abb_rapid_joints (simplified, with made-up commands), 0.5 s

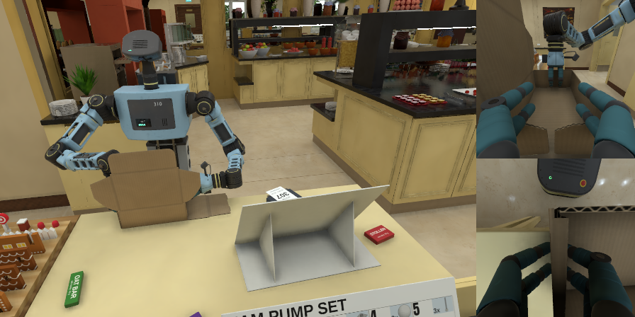R joints 50 31 -65 106 60 -98 -33, 417 -81 822, -1 6 -100, -14 99 6, 4, tips 18 -11 128, 19 9 127, -19 9 127, -19 -11 128. L joints -9 27 4 106 112 -80 7, 391 137 902, 12 -99 -7, -99 -12 -1, 65, tips 19 41 131, 19 -41 131, -19 -40 131, -19 41 131. Torso joints 662. Base. Camera 1369 351 1491, -90 2 -44, 4 100 -3
T_ROB_R: MoveAbsJ [50.3,31.0,-64.9,106.3,59.9,-97.7,-32.8], v10, fine, tool0;
T_ROB_R: g_MoveTo 3.7;
T_ROB_R: Set_thumb [18.5,-11.0,127.5];
T_ROB_R: Set_index [18.6,8.9,126.6];
T_ROB_R: Set_middle [-18.6,9.2,126.9];
T_ROB_R: Set_ring [-18.6,-10.6,127.6];
T_ROB_L: MoveAbsJ [-9.2,27.2,3.8,105.9,112.5,-79.6,7.3], v10, fine, tool0;
T_ROB_L: g_MoveTo 65.1;
T_ROB_L: Set_thumb [19.0,40.6,130.9];
T_ROB_L: Set_index [18.6,-40.7,131.5];
T_ROB_L: Set_middle [-18.6,-40.4,130.8];
T_ROB_L: Set_ring [-18.6,40.7,131.1];
Set_torso [662.4];
Set_base [0.0,0.0,0.0];

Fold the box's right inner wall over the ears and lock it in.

T_ROB_R: MoveAbsJ [50.2,31.9,-64.2,106.5,60.6,-97.4,-33.5], v10, fine, tool0;
T_ROB_R: g_MoveTo 0.0;
T_ROB_R: Set_thumb [18.5,0.8,122.1];
T_ROB_R: Set_index [18.6,-8.7,117.9];
T_ROB_R: Set_middle [-18.6,-8.7,118.0];
T_ROB_R: Set_ring [-18.6,11.5,114.7];
T_ROB_L: MoveAbsJ [-9.1,26.5,3.5,104.5,112.5,-79.8,6.0], v20, fine, tool0;
T_ROB_L: g_MoveTo 65.2;
T_ROB_L: Set_thumb [19.0,40.8,130.9];
T_ROB_L: Set_index [18.6,-41.0,131.5];
T_ROB_L: Set_middle [-18.6,-43.4,131.8];
T_ROB_L: Set_ring [-18.6,42.7,132.0];
Set_torso [661.6];
Set_base [0.0,-0.1,0.0];
